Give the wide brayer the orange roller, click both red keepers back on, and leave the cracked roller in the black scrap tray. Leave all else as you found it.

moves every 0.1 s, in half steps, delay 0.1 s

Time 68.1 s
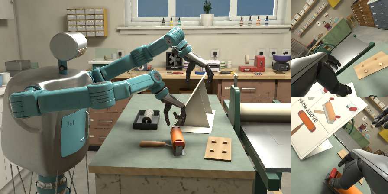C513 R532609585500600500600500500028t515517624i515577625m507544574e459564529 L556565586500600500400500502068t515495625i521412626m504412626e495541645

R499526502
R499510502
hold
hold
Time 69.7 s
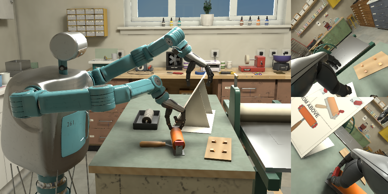C513 R532614585500600500600500499017t515524624i515568625m507544572e460567529 L556565586500600500400500502068t515495625i521412626m504412626e495541645

R500498500m500500497
R501496498m500500497
R500494500m500500497
R500492500
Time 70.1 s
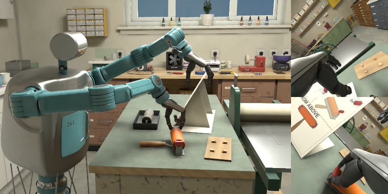C513 R533614585500600500600500500017t515524624i515567625m507544568e460567529 L556565586500600500400500502068t515495625i521412626m504412626e495541645

R500492500m500500497
R500492500
hold
Rm500501498
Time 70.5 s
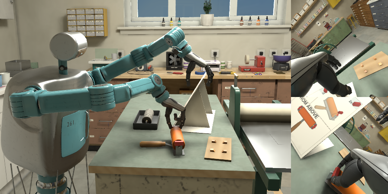C513 R533613585500600500600500499017t515524624i515567625m507544565e460566529 L556565586500600500400500502068t515495625i521412626m504412626e495541645

hold
R500500500t501512497i502488497
R500504500t501504499i501496499m500499501
R500508500t500499500i500501500
Rt500499500i500501500
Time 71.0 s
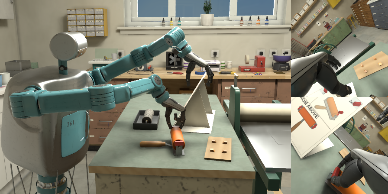C513 R533613585500600500600500500018t515523624i515568625m507544564e460566529 L556565586500600500400500502068t515495625i521412626m504412626e495541645

R498502499t500498500i500502500
Rt500498500i500502500
R500498500t500495500i500506500m500500502
R500476500t500490500i500511500m500500505
R496450502t500486500i500515500m500500506
